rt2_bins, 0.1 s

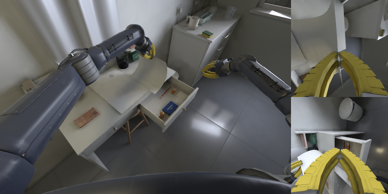R 713 -466 261, 58 42 -70, -57 -40 -71, 0. L 837 -120 329, 38 -43 -82, 54 -61 57, 0. Camera 94 -8 844, 61 -6 -79, -10 -99 0

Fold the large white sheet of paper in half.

0 139 142 129 131 126 122 255 126 130 111 122 122 128 253
